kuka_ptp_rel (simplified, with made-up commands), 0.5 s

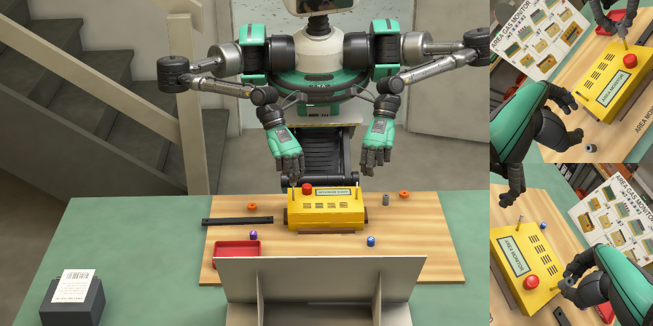R joints 109 49 -93 109 78 -59 35, 536 -84 152, 1 2 -100, 87 50 2, 9, tips 15 34 125, 24 59 125, 6 56 126, -10 40 60, -21 39 54. L joints 125 57 -111 122 76 -58 50, 490 125 144, 1 0 -100, -93 36 -1, 32, tips 15 -24 124, 24 -70 125, 6 -70 125, -10 -40 66, -21 -39 59. Torso joints 233. Base. Camera 2077 -63 1151, -85 -8 -53, -6 100 -6

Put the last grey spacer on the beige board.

R: PTP_REL {A1 -1.49, A2 11.90, A3 -1.17, A4 9.89, A5 -1.49, A6 1.86, A7 -1.84}
R: GRIP(0.0)
R: SET_thumb({thumb_x -0.7, thumb_y -2.6, thumb_z 1.0})
R: SET_index({index_x 0.1, index_y 0.9, index_z 0.7})
R: SET_middle({middle_x 0.5, middle_y 1.5, middle_z 0.7})
R: SET_ring({ring_x 0.1, ring_y 0.9, ring_z -1.7})
R: SET_little({little_x -0.7, little_y 1.9, little_z -2.2})
L: PTP_REL {A1 -2.57, A2 -27.94, A3 1.13, A4 -15.86, A5 -3.91, A6 -10.23, A7 30.01}
L: GRIP(31.8)
SET_torso({t1 0.9})
